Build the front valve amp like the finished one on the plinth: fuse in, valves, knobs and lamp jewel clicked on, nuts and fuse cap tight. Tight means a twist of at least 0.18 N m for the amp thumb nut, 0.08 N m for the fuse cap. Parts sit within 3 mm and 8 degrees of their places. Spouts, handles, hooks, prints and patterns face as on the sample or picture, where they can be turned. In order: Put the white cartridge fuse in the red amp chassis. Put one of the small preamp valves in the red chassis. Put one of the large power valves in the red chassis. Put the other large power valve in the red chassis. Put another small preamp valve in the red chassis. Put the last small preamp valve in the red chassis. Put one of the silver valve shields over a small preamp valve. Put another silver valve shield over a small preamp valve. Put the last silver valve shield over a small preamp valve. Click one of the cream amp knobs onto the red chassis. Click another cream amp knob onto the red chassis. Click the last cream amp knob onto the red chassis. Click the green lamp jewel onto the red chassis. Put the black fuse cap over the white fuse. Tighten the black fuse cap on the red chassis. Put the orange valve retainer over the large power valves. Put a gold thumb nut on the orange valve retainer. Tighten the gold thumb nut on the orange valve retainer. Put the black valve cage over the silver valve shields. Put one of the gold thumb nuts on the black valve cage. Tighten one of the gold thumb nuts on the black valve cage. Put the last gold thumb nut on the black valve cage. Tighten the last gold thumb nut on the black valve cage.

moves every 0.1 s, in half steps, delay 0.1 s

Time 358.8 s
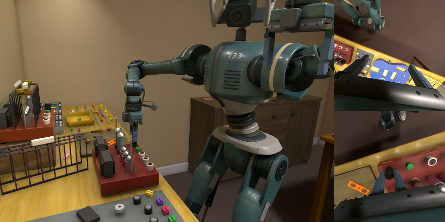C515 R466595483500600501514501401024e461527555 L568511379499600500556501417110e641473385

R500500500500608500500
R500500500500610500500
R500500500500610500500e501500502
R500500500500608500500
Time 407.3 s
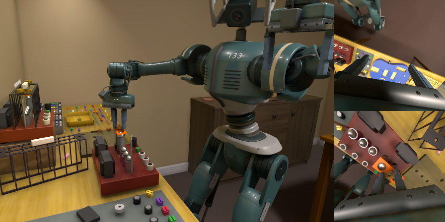C515 R454576466500600500408500540025e455528540 L568511379499600500556501417110e641472385

R498500501500608500500
R498500501500610500500
R498500501500610500500
R498500501500608500500
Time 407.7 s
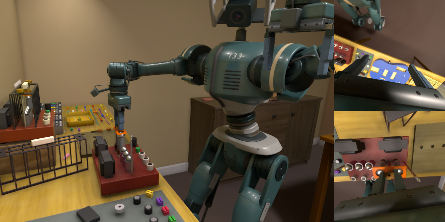C515 R454576466500600500463500593025e456529540 L568511379499600500556501417110e641473385

R498500501500608500500
R498500501500608500500e501502502
R498500501500610500500
R498500501500610500500
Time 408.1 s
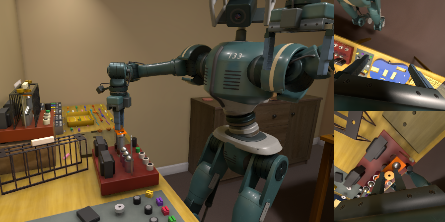C515 R454576466500600500539500592025e456529540 L568511379499600500556501417110e641472385

R498500501500608500500
R498500501500608500500
R498500501500586500500
R498500501500544500500e500498500
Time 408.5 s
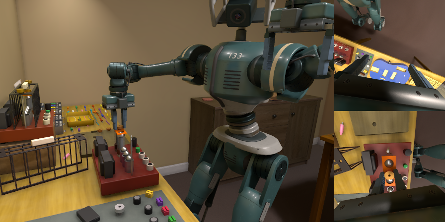C515 R454576466500600501592500539025e456531539 L568511379499600500556501417110e641472385

R498500501500512500500
hold
hold
R498500501500500500510
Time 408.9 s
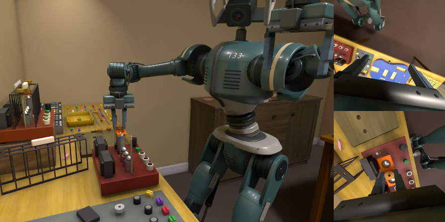C515 R454576466500600501596500528025e456530540 L568511379499600500556501417110e641472385

R498500501500500500508
R500500500
hold
R502500499500476500500
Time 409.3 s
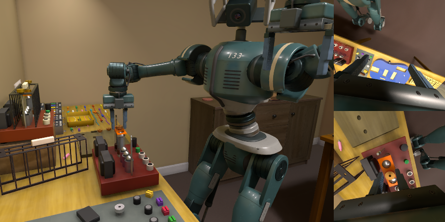C515 R454576466500600501596500528033e456530540 L568511379499600500556501417110e641472385

R500500500500434500500
R500500500500402500500
R500500500500392500500
R500500500500390500500
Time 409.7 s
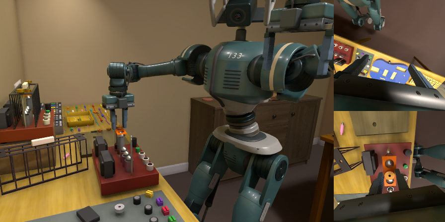C515 R454576466500600500571500570033e456530540 L568511379499600500556501417110e641472385

R500500500500392500500
R500500500500392500500
R500500500500392500500e499490502
R500500500500392500500
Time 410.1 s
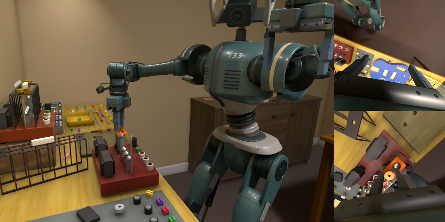C515 R454576466500600500501500600033e456529540 L568511379499600500556501417110e641472385

R500500500500390500500
R500500500499392498500
R500500500499392498500
R500500500498392501500
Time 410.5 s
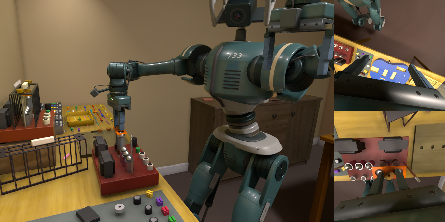C515 R454576466501600501430500571033e456528540 L568511379499600500556501417110e641472385

R500500500498390501500
R500500500500392500500
R500500500500392500500
R500500500500392500500e499490502
